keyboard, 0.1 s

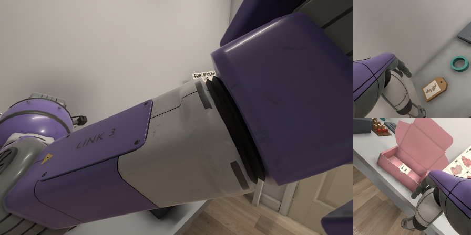R 425 318 616, 0 100 1, -86 0 51, 32, tips 15 15 124, 15 79 126, 6 43 74, -10 40 66. L -397 350 466, -15 98 -14, 70 0 -72, 51, tips 15 -2 124, 15 -92 126, 6 -44 74, -10 -40 66. Base. Camera 449, 0 39 92, 100 -1 0

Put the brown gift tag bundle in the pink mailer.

L> x1 B 0 6 -0.6
